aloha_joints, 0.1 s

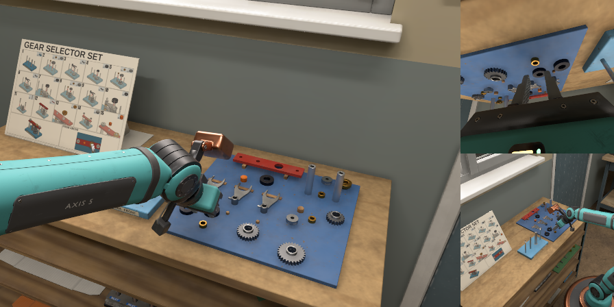R joints 33 -23 133 15 37 -26, 468 -224 58, 55 -17 -82, 29 96 0, 29. Base. Camera -205 -327 619, 85 6 -52, 9 -100 3
[0.580, -0.402, 2.320, 0.268, 0.650, -0.457, 0.27, 0.000, 0.000, 0.000]

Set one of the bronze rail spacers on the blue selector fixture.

[0.581, -0.392, 2.347, 0.282, 0.614, -0.475, 0.27, 0.000, 0.000, 0.000]
